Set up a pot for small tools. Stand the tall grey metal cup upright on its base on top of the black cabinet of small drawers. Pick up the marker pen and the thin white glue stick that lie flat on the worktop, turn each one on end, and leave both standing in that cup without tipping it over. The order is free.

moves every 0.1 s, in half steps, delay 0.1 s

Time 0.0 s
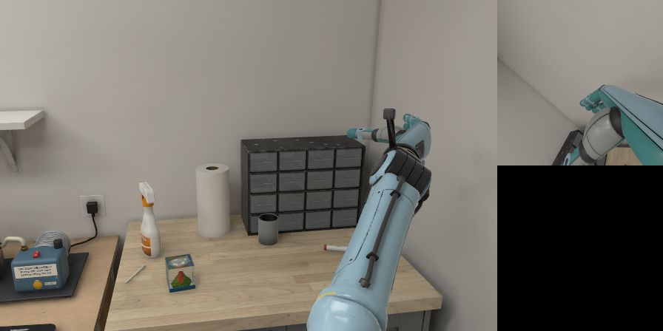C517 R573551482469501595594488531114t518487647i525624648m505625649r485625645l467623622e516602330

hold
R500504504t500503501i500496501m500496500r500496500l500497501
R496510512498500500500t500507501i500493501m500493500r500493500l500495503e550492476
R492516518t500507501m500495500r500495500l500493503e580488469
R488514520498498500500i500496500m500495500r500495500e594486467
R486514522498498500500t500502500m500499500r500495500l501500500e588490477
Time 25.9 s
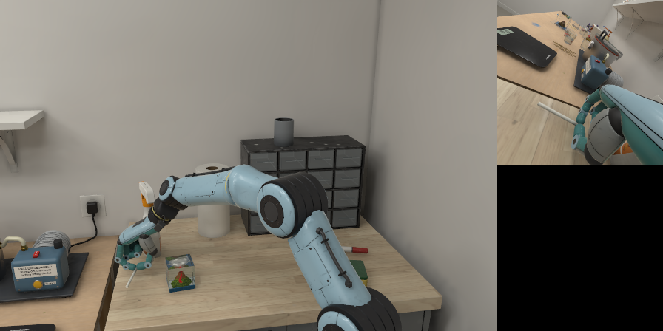C517 R422658524500600501401500511000t522546628i525563630m507553575r488550568l474549562e523580444

R518376480514498496500m500500499r500501499l500500499
R526370482518498496500
R534370488522498494500
R544370496526498494500
R552374506530498492500
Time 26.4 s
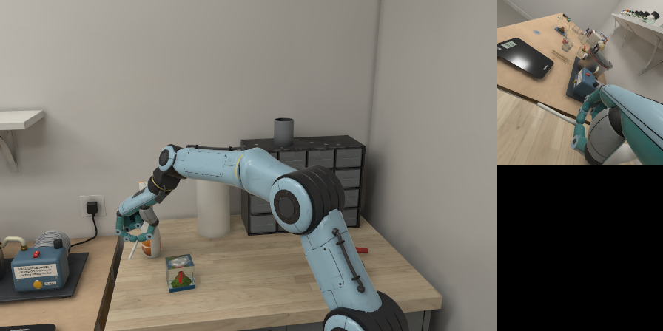C517 R427633522502599513400501509000t522546628i525563630m508553574r488551567l474549561e531573434

R560378514532498494500
R566384524532496492500
R570390532530496492500
R574396539530498492500
R578400545532498494500
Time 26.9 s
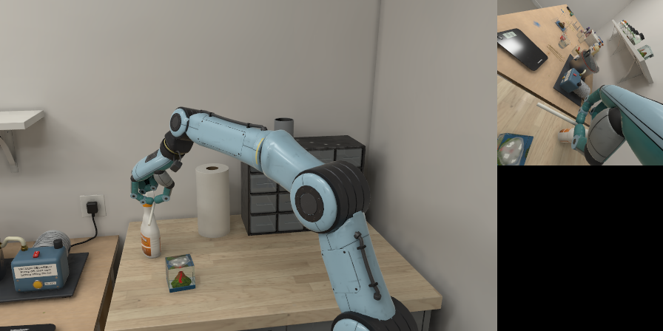C517 R441607527506593535400504507000t522546628i525563630m508553574r488551567l474549561e539569427

R582404551532498494500
R582410557532498492500
R584416561532498492500
R586420565532498492500t502510495
R588422567532498492500
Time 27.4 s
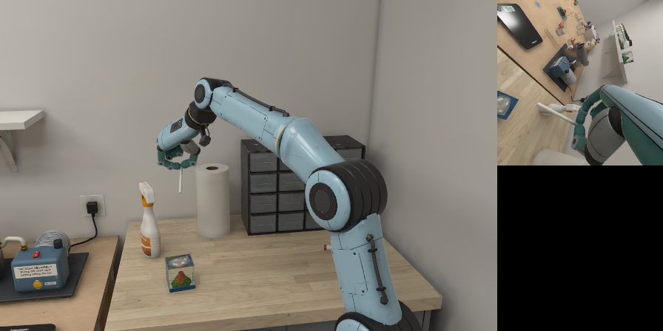C517 R459587540509582556400506507000t522546628i525563630m508553574r488551567l474549561e544567424

R588428571532498492500
R588430573532498492500
R587434575532498494500
R587438579532498494500
R589440581532498492500
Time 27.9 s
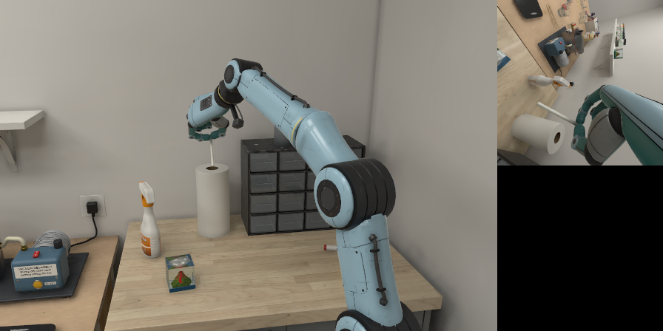C517 R478570557511566574401509507000t522546628i525563630m508553574r488551567l474549561e547567426

R589444583532498492500
R589448585532498492500
R589452587532498494500
R587454589532498494500
R587456591532498494500
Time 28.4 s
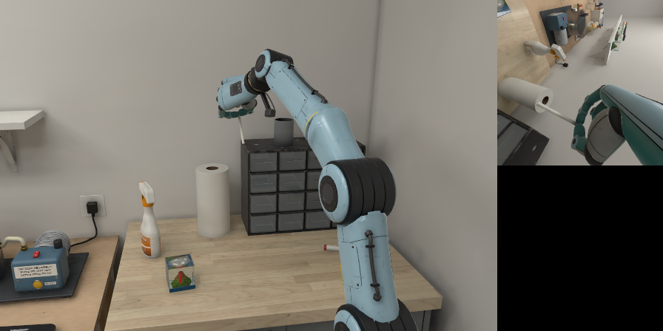C517 R497558576512547587401512507000t522546628i525563630m508553574r488551567l474549561e549568432

R587460595532498492500
R589462597532498492500
R587466599528498494500
R583470597524498496500
R575476593518500496500
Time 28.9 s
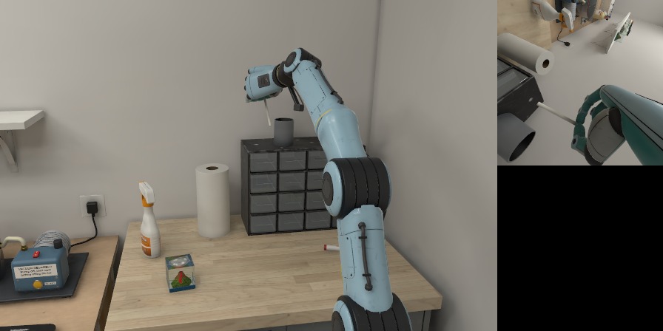C517 R518547600511525596401515507000t522546628i525563630m508553574r488551567l474549561e552572447

R563486582512500498500
R550496572
R532502552504500500500
R516504530t503510495i499490493
hold
